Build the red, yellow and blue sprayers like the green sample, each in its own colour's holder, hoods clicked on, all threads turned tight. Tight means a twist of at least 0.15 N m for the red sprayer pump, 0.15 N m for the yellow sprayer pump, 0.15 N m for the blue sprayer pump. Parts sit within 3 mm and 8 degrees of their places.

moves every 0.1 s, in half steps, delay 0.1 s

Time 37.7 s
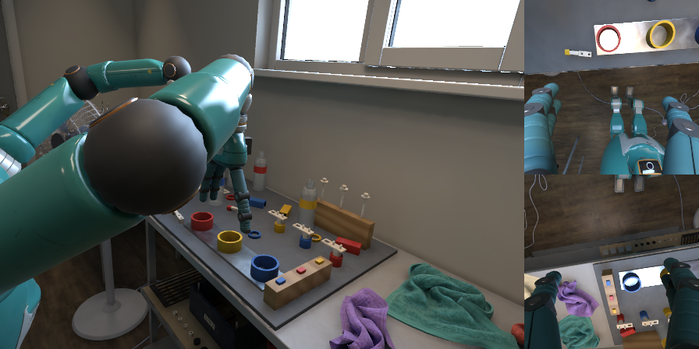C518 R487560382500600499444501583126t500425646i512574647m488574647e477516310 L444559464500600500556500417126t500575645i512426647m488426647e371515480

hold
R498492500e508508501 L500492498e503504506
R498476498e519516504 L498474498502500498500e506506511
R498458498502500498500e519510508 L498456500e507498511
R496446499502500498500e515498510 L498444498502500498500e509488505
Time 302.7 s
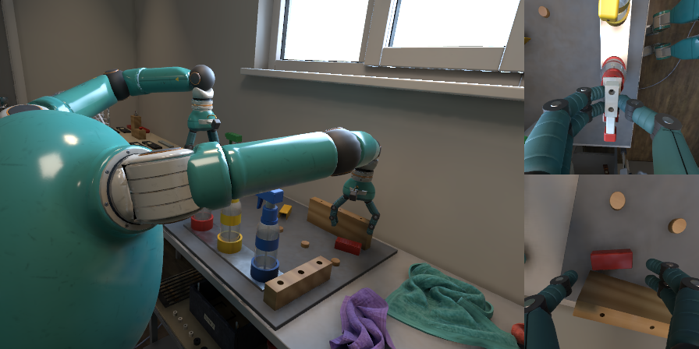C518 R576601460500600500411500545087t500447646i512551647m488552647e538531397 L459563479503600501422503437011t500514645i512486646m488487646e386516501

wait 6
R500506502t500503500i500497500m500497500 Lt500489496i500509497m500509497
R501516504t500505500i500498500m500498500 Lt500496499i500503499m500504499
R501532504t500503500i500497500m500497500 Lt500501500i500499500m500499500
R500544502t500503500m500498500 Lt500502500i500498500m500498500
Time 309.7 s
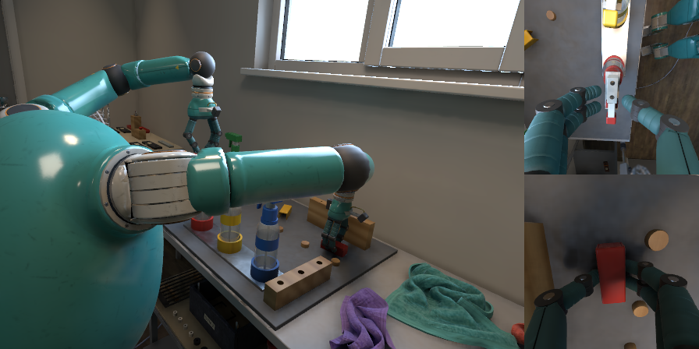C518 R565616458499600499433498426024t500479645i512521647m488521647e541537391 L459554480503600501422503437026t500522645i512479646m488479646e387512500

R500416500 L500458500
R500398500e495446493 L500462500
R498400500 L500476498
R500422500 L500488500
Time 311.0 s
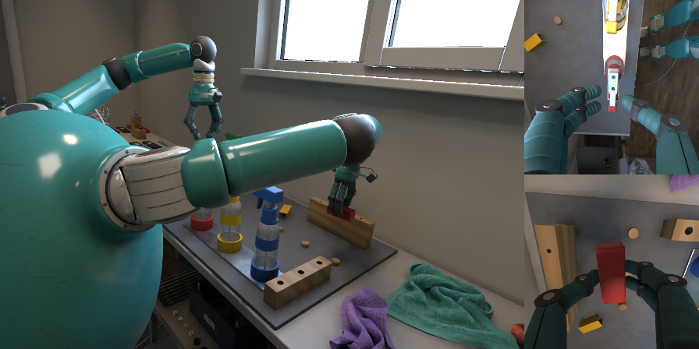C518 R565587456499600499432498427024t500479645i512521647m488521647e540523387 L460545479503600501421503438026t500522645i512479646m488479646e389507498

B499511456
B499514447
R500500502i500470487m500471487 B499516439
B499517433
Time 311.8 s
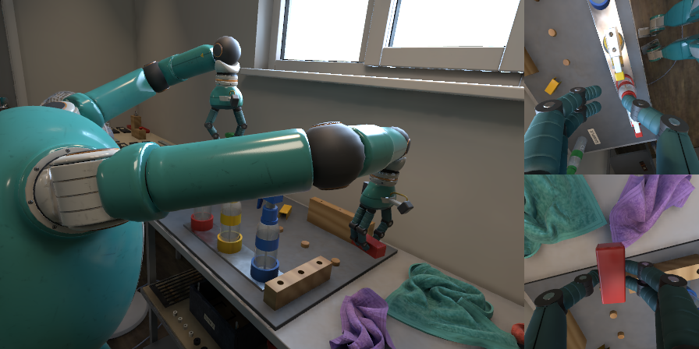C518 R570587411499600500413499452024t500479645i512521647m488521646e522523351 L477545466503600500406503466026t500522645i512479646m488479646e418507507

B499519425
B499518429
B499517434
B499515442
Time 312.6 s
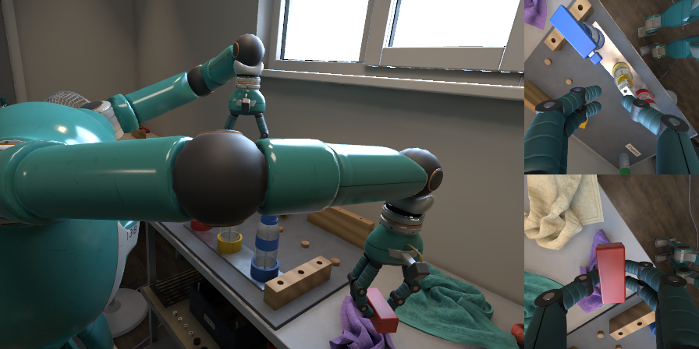C518 R556587356499600500401499490024t500479645i512521647m488521646e490523320 L492545443503600499400503506026t500522645i512479646m488479646e453507504

hold
hold
hold
hold
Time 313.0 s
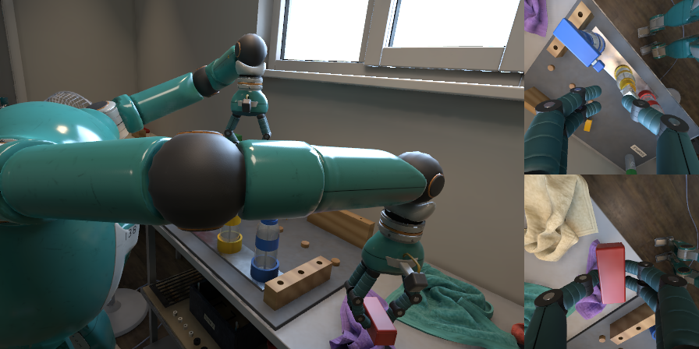C518 R553587350499600500400499495024t500479645i512521647m488521646e487523318 L494545440503600499401503511026t500522645i512479646m488479646e456507503

hold
R487494512500498500500 L498500516500496500500e487490512
R471486524500496500500 L494500535500488500500e473482528
R447474545500492500500 L490500566500480500500e462488547
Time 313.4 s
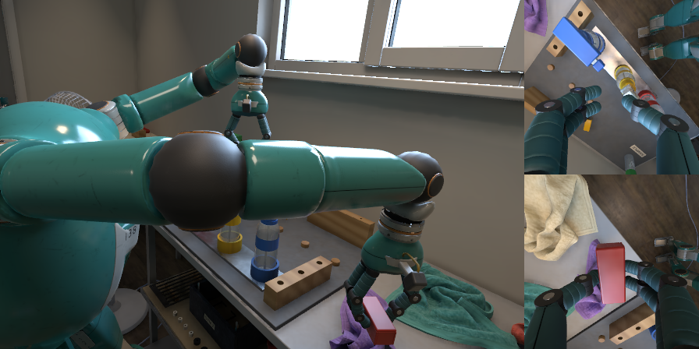C518 R552587351498600500400498494024t500479645i512521647m488521646e486523318 L494545441503600499401503510026t500522645i512479646m488479646e455507504

R428468564500490500500 L487504590500472502500e454504564
R417460575500488500500 L487502604498466502500e446508569
R413460576500488500500 L488502608498466502500e442510566
R411460578500488502500t500533482i500470486 L486504611500466502500e439512562
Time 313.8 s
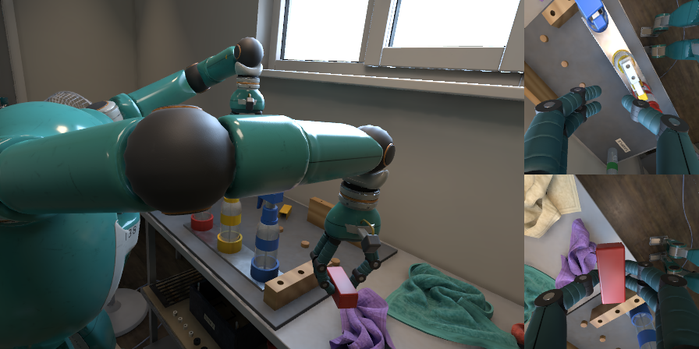C518 R538580364499600500401499487024t500479645i512521647m488521646e483517314 L492545459503600499401503489026t500522645i512479646m488479646e445506517

R414458580500488502500 L486502611502464502500e436508555
R414462582500488502500 L486506611500464502500
R418458583500488500500 L488500608500466500500
R418460587500486502500 L488502610500466502500
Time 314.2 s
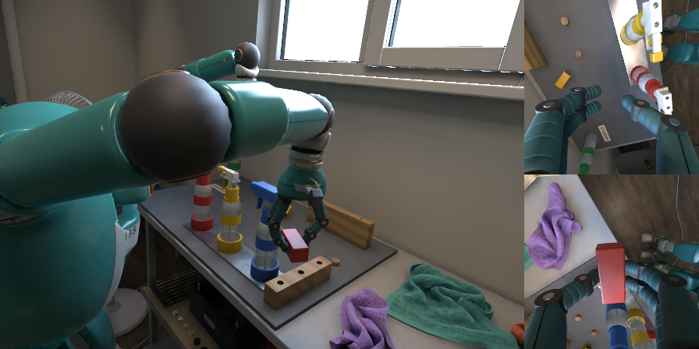C518 R518571381499600500402499478024t500479645i512521647m488521646e482510317 L489546484502600499407501463026t500522645i512479646m488479646e431509530

R420462587500486502500 L488502610500464502500
R423464589500488500500e506466564 L486502609502464502500
R425466592500488500500e505466572 L488504606502466502500
R426472596500486502500e505470582 L488508596500470500500
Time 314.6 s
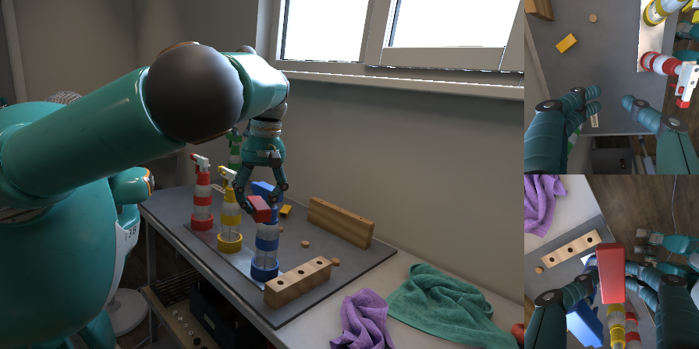C518 R501562401499600499405499469024t500479645i512521647m488521646e483503329 L486546508501600500420500440026t500522645i512479646m488479646e420512537

R428480598500486502500 L490514578500476500500
R428482602500488500500 L496512549502486500500
R430484602500488500500 L499512520502494502500
R435484603502486502500 L501508506
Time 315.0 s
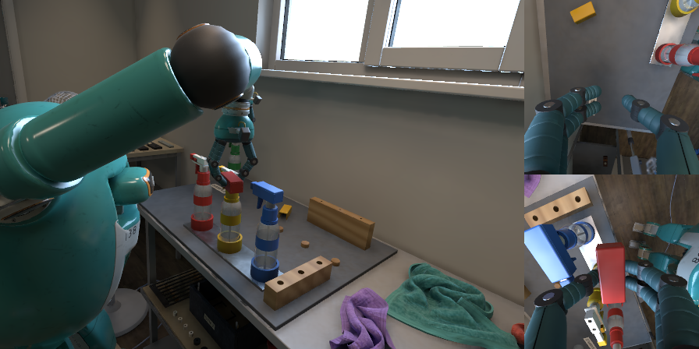C518 R484557423499600499409499459024t500479645i512521647m488521646e484498349 L484549525500600500432500426026t500522645i512479646m488479646e413514540

R439482605502486502500 L500502500500500500500
R441484606500488500500 L500500500
R442484610500488500500
R444486610502486500500
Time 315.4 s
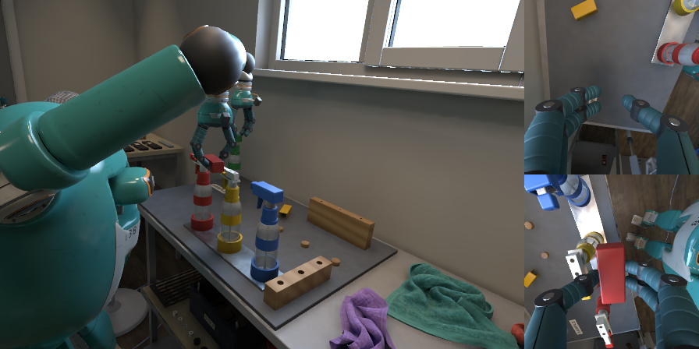C518 R470553446499600499413498450024t500479645i512521647m488521646e479495373 L484550526500600500433500426026t500522645i512479646m488479646e413514540

R444488612502486500500
R448494612502488500500
R450500609502488500500
R454504599502488500500
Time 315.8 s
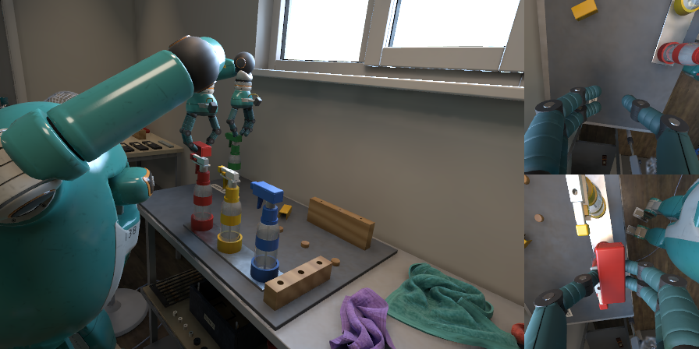C518 R458551471499600499419498442024t500479645i512521647m488521646e466498398 L484550526500600500433500426026t500522645i512479646m488479646e413514540

R462510584502490500500
R479514553502494500500
R491512525
R499506508
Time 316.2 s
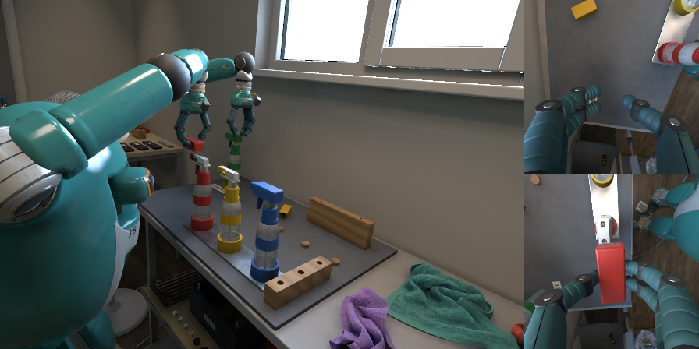C518 R450553489499600499423498436024t500479645i512521647m488521646e450505415 L484550526500600500433500426026t500522645i512479646m488479646e413514540

hold
hold
hold
R505502495
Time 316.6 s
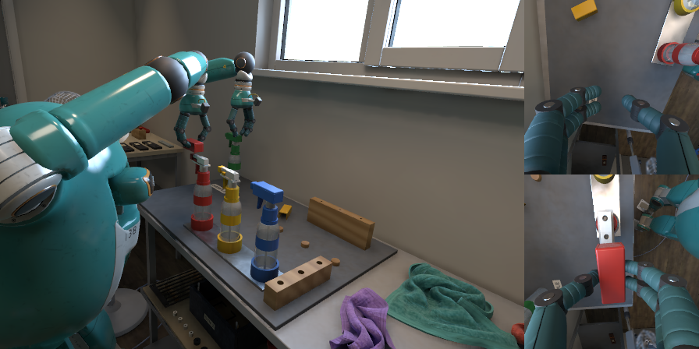C518 R450553490499600499423499436024t500479645i512521647m488521646e449506416 L484550526500600500433500426026t500522645i512479646m488479646e413514540

R514504486
R525508477498500500500
R534510467
R532514470498500502500
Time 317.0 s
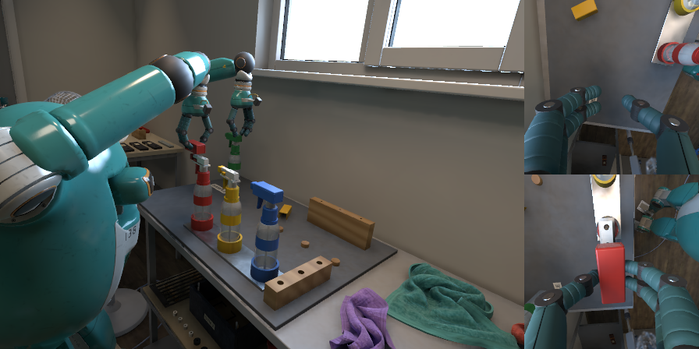C518 R453554487499600499423499436024t500479645i512521647m488521646e453505414 L484550526500600500433500426026t500522645i512479646m488479646e413514540

R525516475
R514516486
R505512495
hold
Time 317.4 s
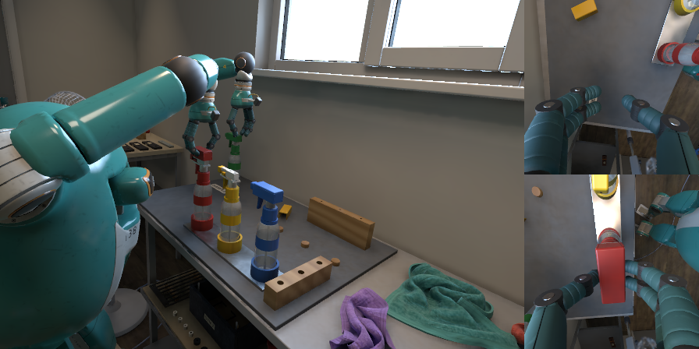C518 R458558481498600498423497436024t500479645i512521647m488521646e461505408 L484550526500600500433500426026t500522645i512479646m488479646e413514540

Rt500533483m500470486
R500500500
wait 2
R500504500
R500510498500502500500
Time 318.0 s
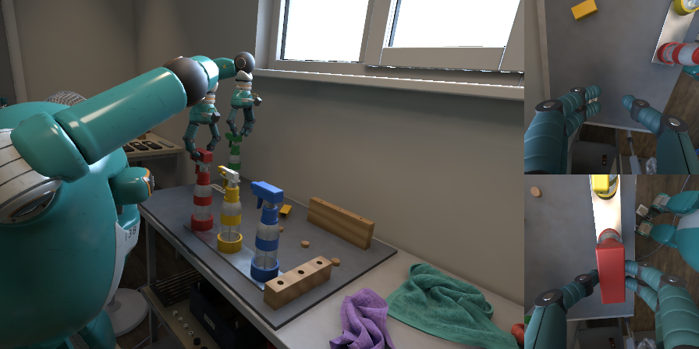C518 R458559481498600498423497436024t500479645i512521647m488521646e461505408 L484550526500600500433500426026t500522645i512479646m488479646e413514540

R500510498503502496500
R496506497512500486500
R491504493516500480500
R493506493514500484500e505468473
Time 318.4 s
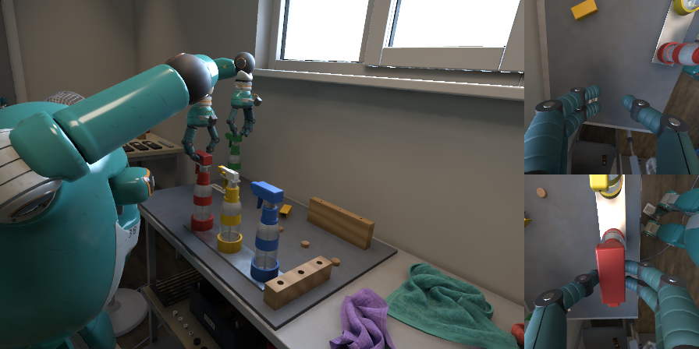C518 R458561481505600504423506436024t500479645i512521647m488521646e463504406 L484550526500600500433500426026t500522645i512479646m488479646e413514540

R498508498509500491500e502482484
R502504502503500496500
R504502503500500500500
R504500503497500504500 L500500500
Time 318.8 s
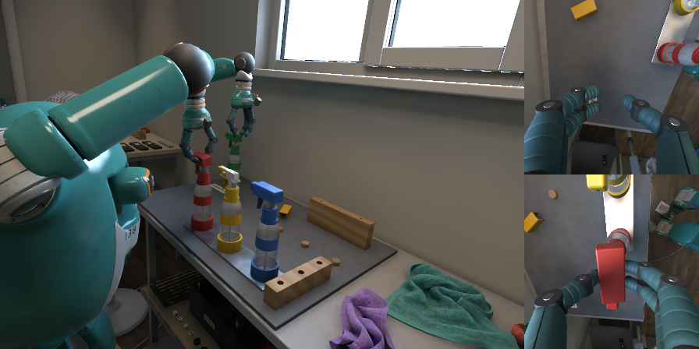C518 R458562481511599509424515437024t500479645i512521646m488521646e464500402 L484550526500600500433500426026t500522645i512479646m488479646e413514540

R502502504493500509500
R502504504490500513500
R502506504488500514500
R502504504489498511500
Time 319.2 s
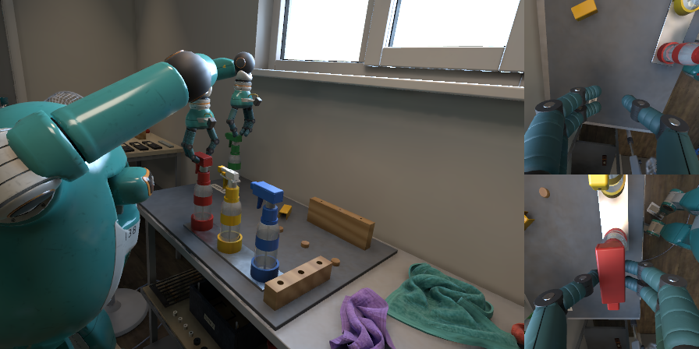C518 R458562481504600503423505437024t500479645i512521646m488521646e463503405 L484550526500600500433500426026t500522645i512479646m488479646e413514540

R498502502491496509500
hold
hold
hold
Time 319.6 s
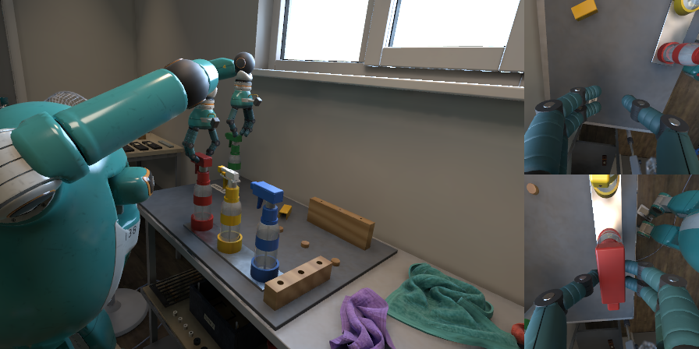C518 R458562482498600498424498435024t500479645i512521646m488521646e461506408 L484550526500600500433500426026t500522645i512479646m488479646e413514540

hold
R500504500
R500510500
R500514500
R500516500
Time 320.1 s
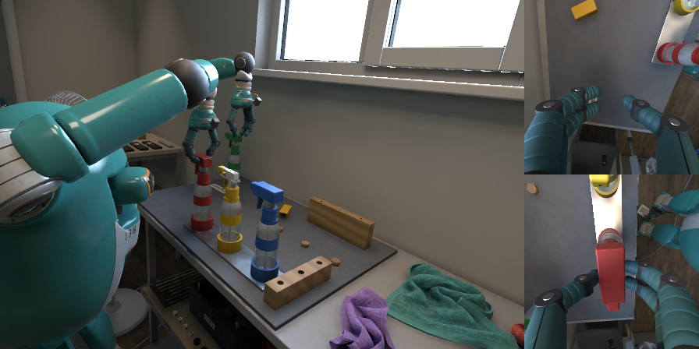C518 R458563482499600498424498435024t500479645i512521646m488521646e462506408 L484550526500600500433500426026t500522645i512479646m488479646e413514540

R500520500
R500524500
R500528500t500535481i500472488m500472488
R500532500
